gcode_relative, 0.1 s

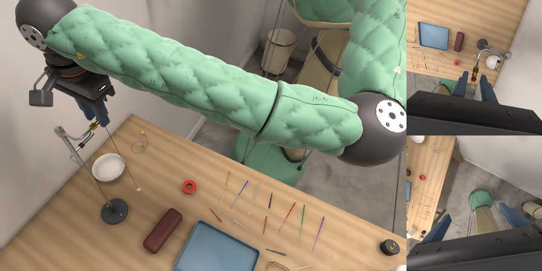R 443 39 562, 0 0 -100, 0 -100 0, 110. L 804 525 463, -1 1 -100, 79 -62 -1, 28. Camera 649 914 880, -11 -59 -80, -99 16 2

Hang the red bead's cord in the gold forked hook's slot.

T2 G91 G1 X-0.4 Y0.3 Z6.5 A-0.4 B-0.2 C0.0 S67.6
